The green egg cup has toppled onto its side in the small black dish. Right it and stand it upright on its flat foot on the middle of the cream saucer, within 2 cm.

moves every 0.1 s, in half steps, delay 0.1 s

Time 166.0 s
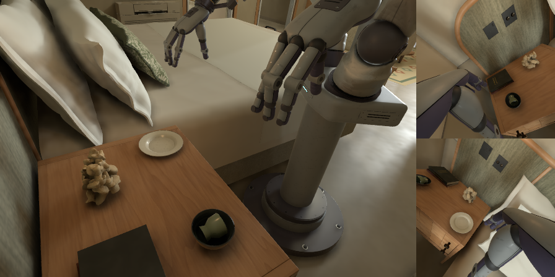C536 R487559444500600500420500441106t516488636i528615637m505616638r482616634 L531535330500600500580500560106t517512636i528385637m506384638r482384634

hold
Lm500501500
Lm500519500r501510502
Lm500542495r504541499
Lm500565476r506569479
Li500501500m500560461r505570459
Lr503543463
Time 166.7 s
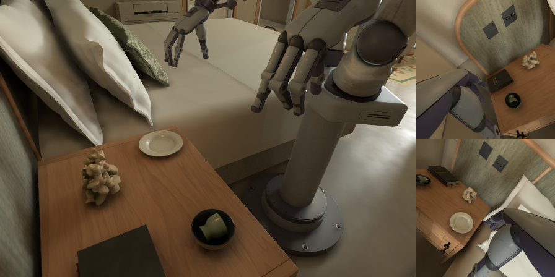C536 R487559444500600500420500441106t516488636i528615637m505616638r482616634 L531535330500600500580500560084t517512636i528385637m505439626r487438626

hold
Lr500505490
Li500501500r500503491
L498512496504500504500t500494501i499509501
L491530491509500511500t500489501i499514501
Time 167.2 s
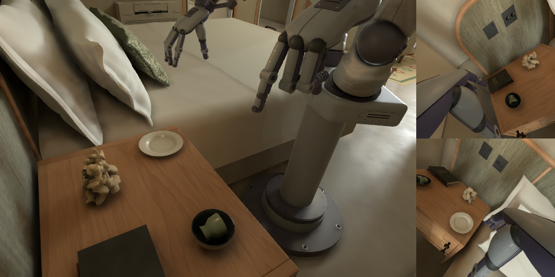C536 R487559444500600500420500441106t516488636i528615637m506616638r482616634 L531535330500600500580500560071t517512636i528387637m506463599r489468591

L491544485513500517500t500487501i499514501
L493550484515500521500t500488500i499512500
L495552484513498521500t500489500i499511500
L497562482514496525500t500488500i499510500
L497572480514492529500t500488500i499511500
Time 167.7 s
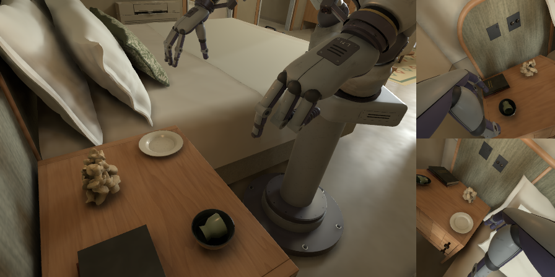C536 R487559444500600500420500441106t516488636i528615637m505616638r482616634 L528549327482598512579507561042t517494637i526407638m506463599r489469588

L497584480512490533500t500489500i499510500
L495584482508488534500t500491500i500505500
L495586484504484532500t500498500i500505499m500501499
L491586489500482532500t500503500i500501500
L485588491494482530500t500498500
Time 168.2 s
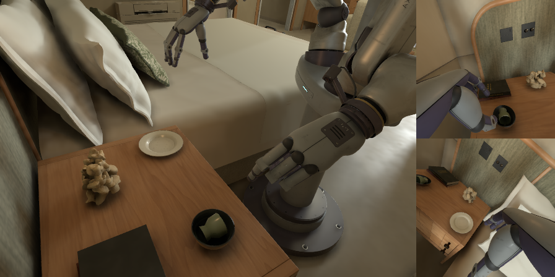C536 R487559444500600500420500441106t516488636i528615637m506616638r482616634 L526572323452586517567524570024t517481637i525419638m505464599r489469588

L480588493490482529500t500493499i499508499m500500498r500501498
L476570497487484523500t500499500i500500499m500500499r500501500
L474550502487488517500t500499500i500499500m500500501
L482526501491494511500r500500501
L492510500
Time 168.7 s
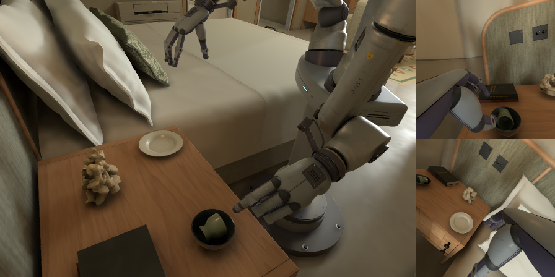C536 R487559444500600500420500441106t516488636i528615637m506616638r482616634 L519590322434575502551543575022t517480637i525420638m506464598r489470588

hold
hold
L490512507t500498500i500501500
L479528513t500492500i499507500
L469538514t500488500i499512500
